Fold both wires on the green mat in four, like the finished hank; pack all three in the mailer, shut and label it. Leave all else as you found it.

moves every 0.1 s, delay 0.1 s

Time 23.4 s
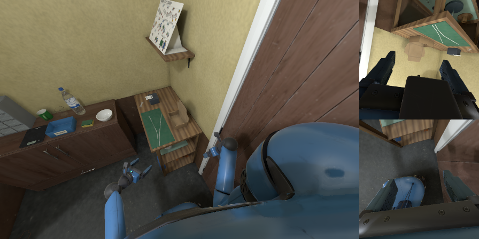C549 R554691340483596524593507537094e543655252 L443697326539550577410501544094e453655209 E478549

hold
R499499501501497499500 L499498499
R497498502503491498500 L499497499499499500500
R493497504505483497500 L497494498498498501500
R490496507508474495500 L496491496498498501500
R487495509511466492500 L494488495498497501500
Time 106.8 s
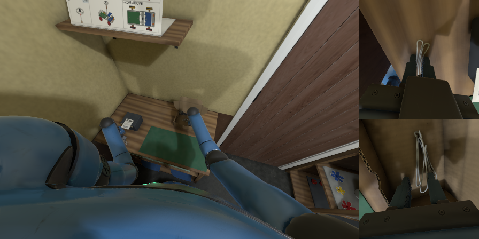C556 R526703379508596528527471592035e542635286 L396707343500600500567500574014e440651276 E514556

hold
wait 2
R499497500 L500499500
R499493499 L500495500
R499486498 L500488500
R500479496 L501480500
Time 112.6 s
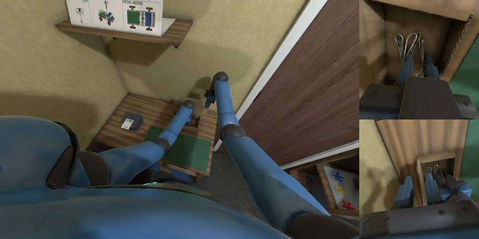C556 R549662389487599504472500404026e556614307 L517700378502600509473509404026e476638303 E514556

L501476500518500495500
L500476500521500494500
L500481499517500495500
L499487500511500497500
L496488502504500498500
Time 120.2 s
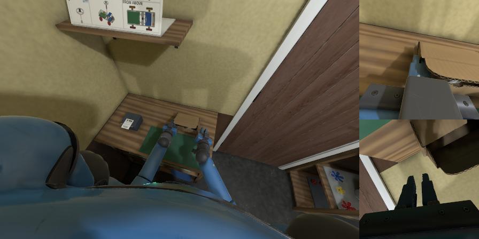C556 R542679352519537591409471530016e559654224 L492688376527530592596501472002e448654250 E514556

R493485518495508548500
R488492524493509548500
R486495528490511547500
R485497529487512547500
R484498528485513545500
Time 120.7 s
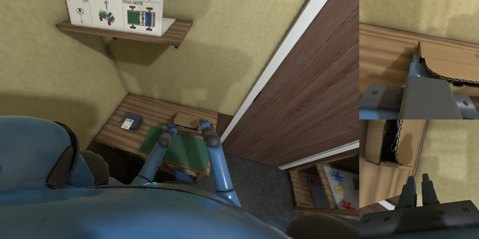C556 R538672364490553584480416551016e556654235 L492688376527530592596501472002e448654250 E514556

R484498528483514544540
R484497528480516543540
R485497528478516541540
R485498527475517539540 L500500500499500500500
R485499526473518537537 L500499500
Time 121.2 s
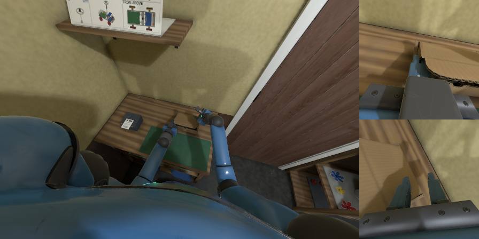C556 R529671380464563569557457570043e555650259 L492688376527530591596501472002e448654250 E514556

R484503523471518535500 L500498501498500500500
R482509519470518533500 L500497501497500501500
R481514514473516527500 L500497501496500501500
R483516510478513520500 L501497500496500501500
R487513507486508512500
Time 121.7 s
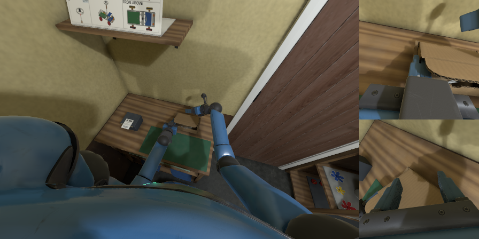C556 R520676391443567549581534547073e555640281 L492687377526536590596501472002e449654250 E514556

R492508504493503506500 L500499500499500500500
R496504502
R499501500500501500500
hold
hold
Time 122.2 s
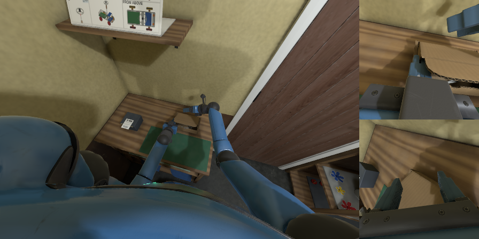C556 R517679393440566545580546538073e554636286 L492687377526537589596501472002e449654250 E514556

R500504501500499500500
R500510501500498500500
R500516500500498499500
R500519499500498499500
R500517499
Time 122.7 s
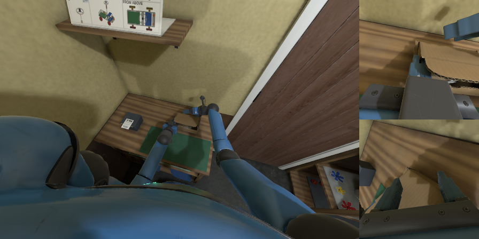C556 R517684393440567544580545540073e554635287 L492687377526538589596501472002e449654250 E514556

R500513498500499500500
R500508497
R500503497 L500500500500500500514
hold
hold
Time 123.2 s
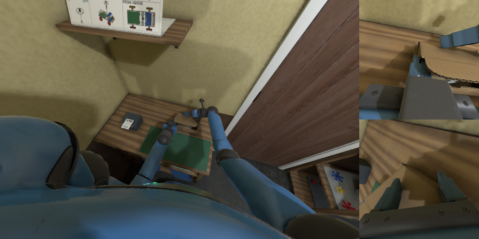C556 R516689392439567543579545541073e554635288 L492687377526538589596501472002e449654250 E514556

R499500500
hold
hold
L500499499
L499498494
L498496487501499499500
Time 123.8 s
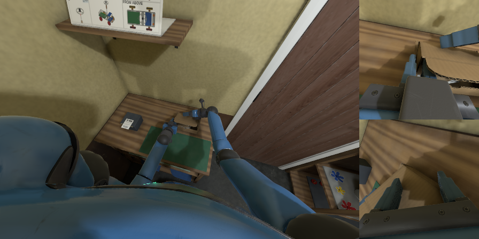C556 R516689392439567543579545541073e554635288 L492687377526538589596501472016e449654250 E514556

L496492476502498499500
L494488467501498500508
L497484465497498501500
L503481469492499502500
L513479480485500504500
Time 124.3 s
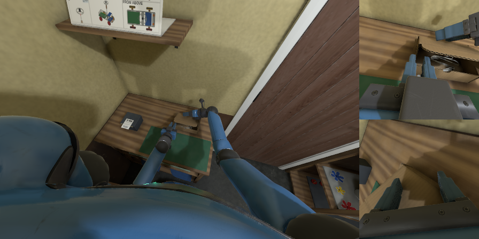C556 R516689392439567543579545541073e554635288 L490682363523538589597500475016e442651239 E514556

L522478489479500506500
L528478494475500507500
L530479497474500507500
L526482499477500506500
L520487500481501504500
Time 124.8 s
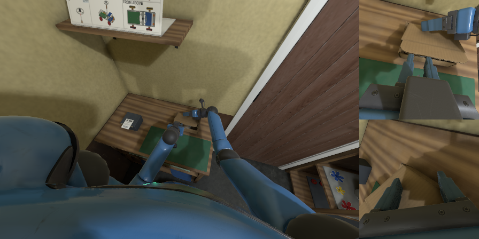C556 R516689392439567543579545541073e554635288 L501670356517571569597501475024e448654253 E514556

L512493501488501503500
L504497501495500501500
hold
hold
L501503501501500500500
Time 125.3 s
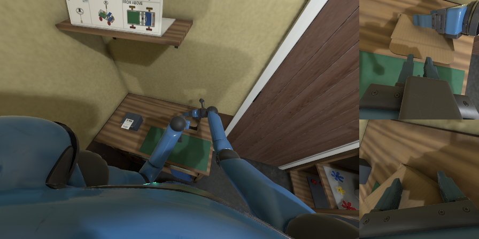C556 R516689392439567543579545541073e554635288 L507666356514583554597500475024e457653266 E514556

R500500500501500500500 L502507503502500500500
L502511505503500499500
R500500499 L502514505506500498500
L501513503510500497500
R500500499499500500500 L499512500512500497500
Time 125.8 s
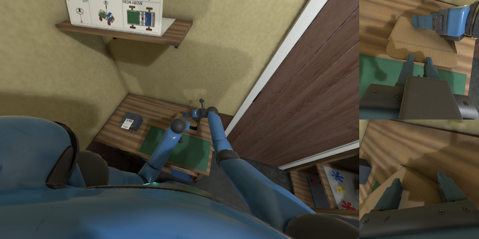C556 R516690391439566544579545542073e554635287 L508671358515580559597500475024e455654263 E514556

L499512500515500496500
L500513501517500495500
R499501499 L501515503517500495500
R499502499498500501500 L502517506516501496500
R498503497497500501500 L503517509513501497500
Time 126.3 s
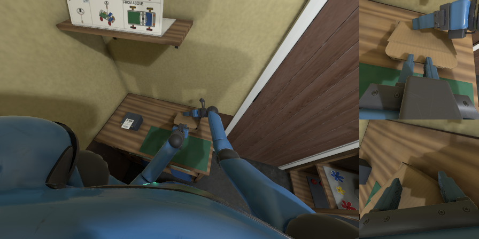C556 R517689393439566544579544542075e555635289 L507678358520559578597500475023e445654251 E514556

R497503495 L505517512508500498500
R496504494497500501506 L506515516501500500500
L506512518495499501500
R498503495499500501500 L504508515490499503500
R498503495501500500500 L503506511486500504500
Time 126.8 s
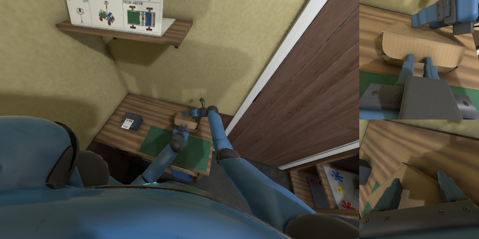C556 R517689393439567543579545541073e555634289 L509686362522552582597500475024e446654251 E514556

R498503496502500500500 L501504507484500504500
R498504496504500499500 L501505504483500504500
R498504495507499498500 L501507502484500504500
R498504495509499497500 L500508500485500504500
R498505496508499497500 L500507500488500504500
